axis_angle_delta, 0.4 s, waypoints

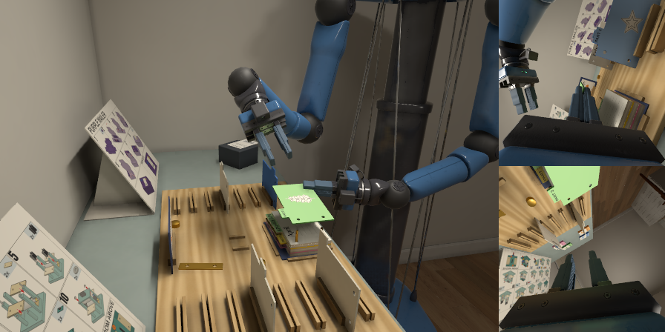R 543 -170 254, 48 67 -57, -59 72 36, 28. L 383 -156 120, 42 -91 5, -9 -9 -99, 2. Base. Camera 1171 103 489, -82 -45 -36, -49 87 1

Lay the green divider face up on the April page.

right position: 0.0 0.0 0.0; rotation: 0.76 0.32 -0.57 0.2
left position: -0.1 -0.1 -1.7; rotation: 0.47 0.88 -0.07 0.6; gripper: 0.0
base: 0.0 0.0 0.0
